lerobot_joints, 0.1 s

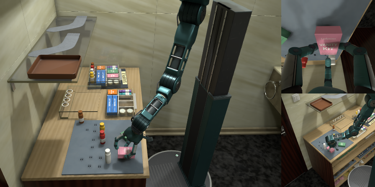R joints -42 19 61 -23 -102 0, 441 197 81, 47 -5 -88, 58 77 27, 54, tips 0 -37 152, 34 19 153, -26 15 151. Torso joints 842. Base. Camera 592 1033 1014, -22 -79 -57, -97 24 4
{"j1.pos": -42.0, "j2.pos": 18.6, "j3.pos": 61.1, "j4.pos": -23.3, "j5.pos": -102.1, "j6.pos": 0.5, "grip.pos": 37, "thumb_x.pos": 0.0, "thumb_y.pos": -37.1, "thumb_z.pos": 152.5, "index_x.pos": 33.6, "index_y.pos": 19.4, "index_z.pos": 152.7, "middle_x.pos": -26.2, "middle_y.pos": 15.1, "middle_z.pos": 150.7, "t1.pos": 841.7, "forward.pos": 0.0, "left.pos": 0.0, "turn_left.pos": 0.0}

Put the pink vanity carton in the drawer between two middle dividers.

{"j1.pos": -37.8, "j2.pos": 9.6, "j3.pos": 79.7, "j4.pos": -22.4, "j5.pos": -107.4, "j6.pos": -1.5, "grip.pos": 27, "thumb_x.pos": 0.0, "thumb_y.pos": -31.2, "thumb_z.pos": 151.2, "index_x.pos": 26.0, "index_y.pos": 14.6, "index_z.pos": 151.2, "middle_x.pos": -26.8, "middle_y.pos": 15.4, "middle_z.pos": 151.2, "t1.pos": 841.8, "forward.pos": 0.0, "left.pos": 0.0, "turn_left.pos": 0.0}
